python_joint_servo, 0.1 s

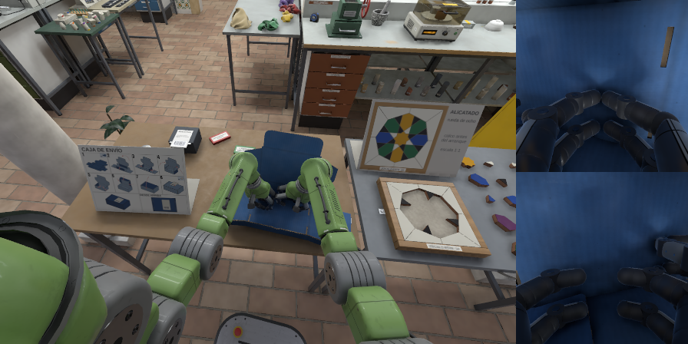R joints -16 11 42 37 42 -98 -43, 572 -1 29, 8 24 -97, 2 97 24, 28, tips 18 -22 131, 18 22 131, -18 22 131, -18 -22 130. L joints -4 2 48 39 50 -102 -57, 555 87 18, 6 -31 -95, 4 95 -31, 0, tips 18 7 145, 18 -9 147, -18 -9 147, -18 10 146. Torso joints 760. Base. Camera 103 16 801, 60 14 -78, 22 -97 0
right.servo_j([-0.280, 0.188, 0.734, 0.646, 0.738, -1.714, -0.754])
right.gripper.move(0.028)
right.move_thumb(0.018, -0.022, 0.131)
right.move_index(0.018, 0.022, 0.131)
right.move_middle(-0.018, 0.022, 0.131)
right.move_ring(-0.018, -0.022, 0.130)
left.servo_j([-0.068, 0.033, 0.841, 0.678, 0.867, -1.778, -0.995])
left.gripper.move(0.000)
left.move_thumb(0.018, 0.007, 0.145)
left.move_index(0.018, -0.009, 0.147)
left.move_middle(-0.018, -0.009, 0.147)
left.move_ring(-0.018, 0.010, 0.146)
torso.move(0.760)
base.move(0.000, 0.000, 0.000)

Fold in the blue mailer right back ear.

right.servo_j([-0.280, 0.193, 0.731, 0.642, 0.739, -1.714, -0.754])
right.move_middle(-0.018, 0.022, 0.130)
right.move_ring(-0.018, -0.023, 0.130)
left.servo_j([-0.068, 0.028, 0.815, 0.683, 0.848, -1.741, -1.020])
left.gripper.move(0.027)
left.move_thumb(0.017, 0.035, 0.153)
left.move_ring(-0.018, 0.010, 0.147)
